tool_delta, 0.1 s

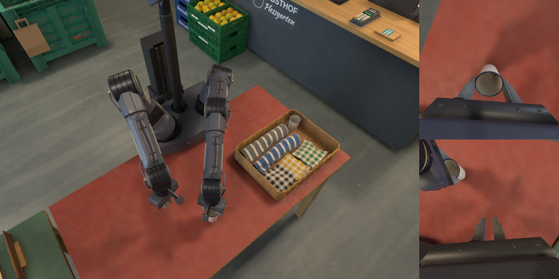R -177 1023 445, 0 100 -1, -56 0 -83, 16. L -1 1147 462, 0 100 1, -93 0 37, 57. Base. Camera 1216, -1 80 59, 100 1 0

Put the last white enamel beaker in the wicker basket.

R500500500 L499500497500501500497
